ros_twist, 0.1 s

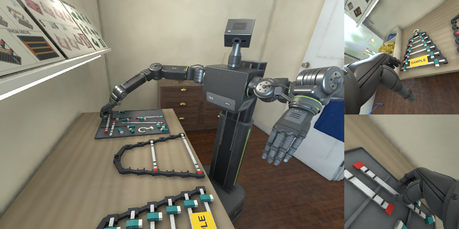R 626 -484 46, 0 0 -100, 92 -40 0, 20, tips 13 23 105, 20 55 106, 5 56 106, -8 34 55, -18 33 50. L 437 399 270, 0 0 -100, -100 0 0, 81, tips 13 10 103, 18 -89 104, 3 -90 105, -11 -90 102, -24 -88 86. Base. Camera 874 490 523, -57 -70 -42, -78 62 4

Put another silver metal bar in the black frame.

right_twist: {linear: {x: -0.004, y: 0.001, z: -0.061}, angular: {x: 0.00, y: 0.00, z: -0.03}}
right_gripper: {position: 0.020}
right_thumb: {thumb_x: 0.000, thumb_y: 0.000, thumb_z: 0.000}
right_index: {index_x: 0.000, index_y: 0.000, index_z: 0.000}
right_middle: {middle_x: 0.000, middle_y: 0.000, middle_z: 0.000}
right_ring: {ring_x: 0.000, ring_y: 0.000, ring_z: 0.000}
right_little: {little_x: 0.000, little_y: 0.000, little_z: 0.000}
left_twist: {linear: {x: 0.000, y: 0.000, z: 0.000}, angular: {x: 0.00, y: 0.00, z: 0.00}}
left_gripper: {position: 0.081}
left_thumb: {thumb_x: 0.000, thumb_y: 0.000, thumb_z: 0.000}
left_index: {index_x: 0.000, index_y: 0.000, index_z: 0.000}
left_middle: {middle_x: 0.000, middle_y: 0.000, middle_z: 0.000}
left_ring: {ring_x: 0.000, ring_y: 0.000, ring_z: 0.000}
left_little: {little_x: 0.000, little_y: 0.000, little_z: 0.000}
cmd_vel: {linear: {x: 0.000, y: 0.000}, angular: {z: 0.00}}
